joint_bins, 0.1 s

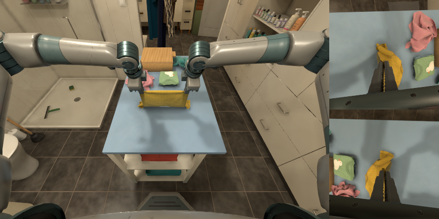R joints 100 32 -103 113 73 -77 -6, 637 -117 186, 37 0 -93, -93 0 -37, 4. L joints 99 33 -102 114 72 -77 -6, 636 122 186, 37 0 -93, 93 0 37, 4. Torso joints 765. Base. Head 0 50. Camera 134 0 635, 64 0 -77, 0 -100 0

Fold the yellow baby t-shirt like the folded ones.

125 129 126 135 120 127 135 12 125 129 126 135 120 127 136 13 128 128 128 128 128 128
